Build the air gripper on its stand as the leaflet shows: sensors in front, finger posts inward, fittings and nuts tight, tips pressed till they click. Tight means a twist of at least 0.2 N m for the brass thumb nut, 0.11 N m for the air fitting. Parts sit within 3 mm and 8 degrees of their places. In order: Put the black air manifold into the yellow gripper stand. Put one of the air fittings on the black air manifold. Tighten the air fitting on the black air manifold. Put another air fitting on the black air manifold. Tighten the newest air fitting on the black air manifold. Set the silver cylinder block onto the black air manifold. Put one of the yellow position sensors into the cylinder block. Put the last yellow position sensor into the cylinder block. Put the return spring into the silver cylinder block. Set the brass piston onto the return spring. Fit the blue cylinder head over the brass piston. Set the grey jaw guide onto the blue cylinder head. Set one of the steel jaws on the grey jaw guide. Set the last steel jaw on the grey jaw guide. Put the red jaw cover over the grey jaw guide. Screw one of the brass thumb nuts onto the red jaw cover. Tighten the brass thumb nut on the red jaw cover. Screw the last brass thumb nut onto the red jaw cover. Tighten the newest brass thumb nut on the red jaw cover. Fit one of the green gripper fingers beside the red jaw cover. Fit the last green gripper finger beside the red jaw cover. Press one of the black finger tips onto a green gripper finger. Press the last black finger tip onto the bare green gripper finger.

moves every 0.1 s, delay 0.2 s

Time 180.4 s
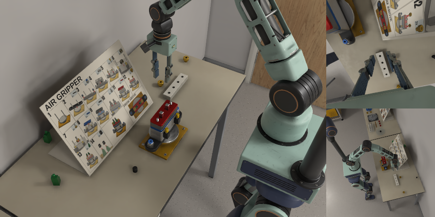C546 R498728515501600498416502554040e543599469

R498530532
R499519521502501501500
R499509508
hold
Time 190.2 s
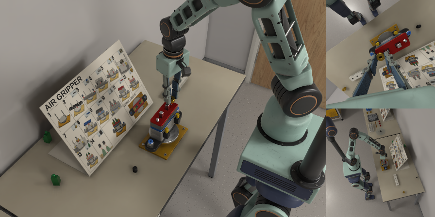C546 R506714471500600499427500432025e546583423

hold
R500501500500499499510
R500501500500499499507
R500501500500500500500e497501497
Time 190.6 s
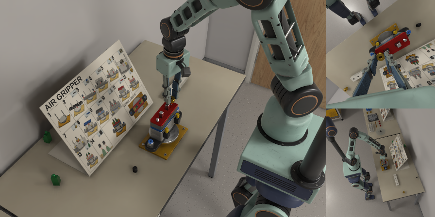C546 R506714471500600500426500432025e546583422

hold
R500500500500497500500
R500500500500478500500
R500499500500456500500
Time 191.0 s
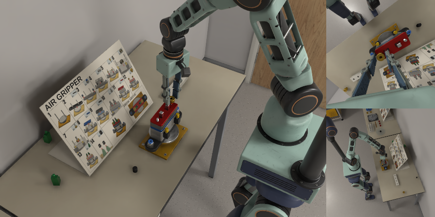C546 R506714471500600499426500432033e545584421

R500499500500446500500
R499499500500443500500
R500500500500443500500
R500500501500443501500
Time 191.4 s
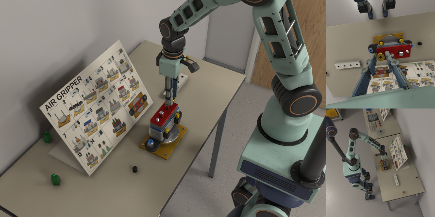C546 R506714471501600499483500401033e548582427

R500500500500443501500
R500500500500443500500
R500500500500442500500
R500500500500443500500
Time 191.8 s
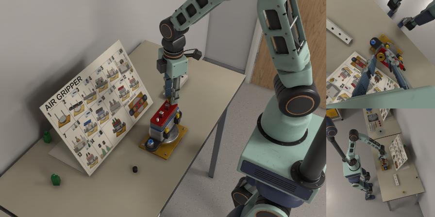C546 R506714471500600500555500416033e551581430

R500500500500444500500
R500500500500443500500
R500499500500443500500
R500499500500443500500
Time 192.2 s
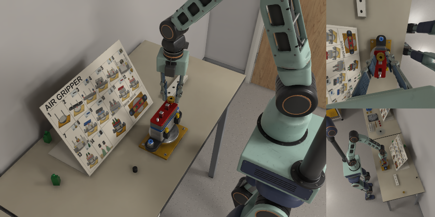C546 R506714471501600500599499488033e554580434

R500500500500443500500
R500501500500443500500
R500500500500443499500
R500500500500443499500
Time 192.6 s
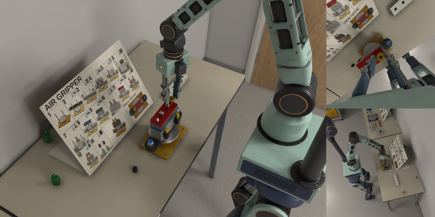C546 R506714471500600500573500568033e556580438

R500500500500443500500
R500500500499444500500
R500500500500443500500
R500500500500443500500
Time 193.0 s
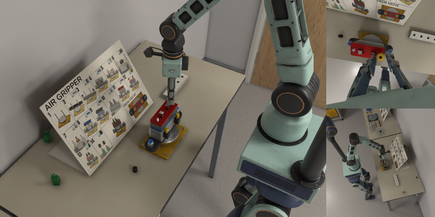C546 R506714471501600500486500599033e558580443

R501500500500443500500
R500500500500443500500
R500500500500443500500
R500500500500443500500
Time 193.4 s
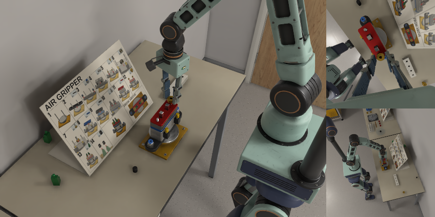C546 R506714471501600500422501562033e560580445

R500500500500443500500
R500500500500443500500
R500500500500443500500
R500501500500444500500
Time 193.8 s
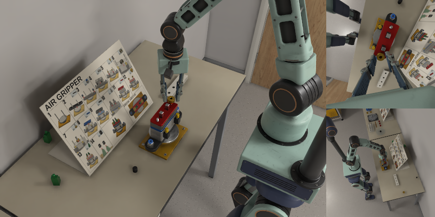C546 R506714471501600500404501470033e563580450

R500501500499454500500
R500500500499465500500
R500500500500470500500e509504516
R501500499500473500500e517509531
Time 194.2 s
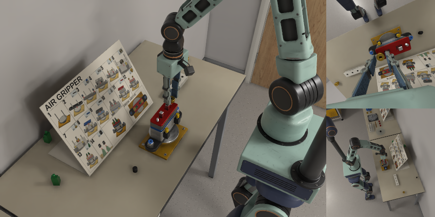C546 R506714471501600499450500413033e565581454

R501500501500484500500e515509527
R500500501500494500500
hold
hold
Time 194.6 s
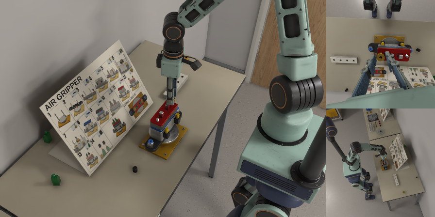C546 R506714472501600500480500402033e570584463

R500500501500500500483
hold
hold
hold
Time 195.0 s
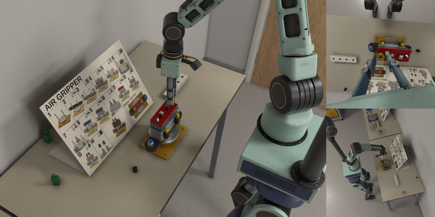C546 R506714472501600500481500402029e570584463

hold
hold
R500500500500503500500
R500500500500522500500e501500501
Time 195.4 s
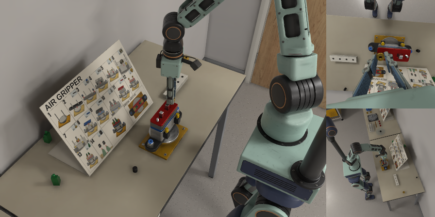C546 R506714471501600500481500402025e570584463

R500500500500544500500
R500500500500555500500
R500500500500557500500
R500500500500557500500
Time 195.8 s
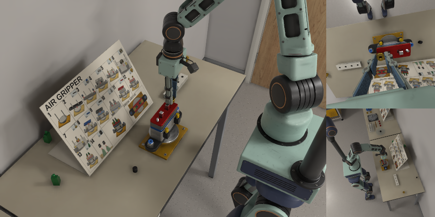C546 R506714471501600500450500413025e569584463

R500500500500558500500
R500500500500557500500
R500500500501557500500
R500500500500557500500
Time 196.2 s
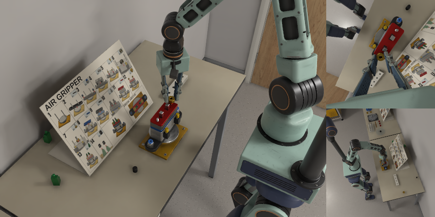C546 R506714471501600499402500482025e566582456

R500500500500557500500
R500500500500557500500
R500500500500557500500
R500500500500557500500
